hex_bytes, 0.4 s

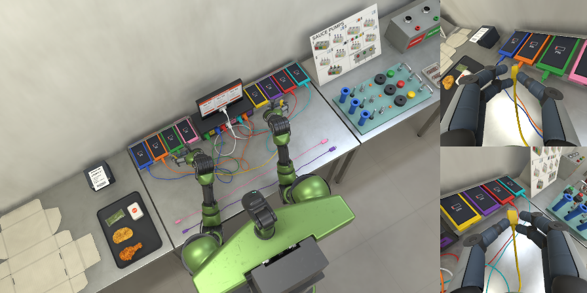R 141 1657 1009, 39 51 77, 91 -31 -26, 11, tips 0 -15 146, 12 18 146, -12 9 144. L -377 1691 761, -83 51 22, 44 39 81, 8, tips 0 13 146, 12 -18 146, -12 -7 142. Base. Camera 2608, -9 90 43, 100 10 0

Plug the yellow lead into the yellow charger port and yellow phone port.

76C4704E29D88CA6B0FFF8008008008008008008008008008648298317B7827836FFF800800800800800800800800800800800800
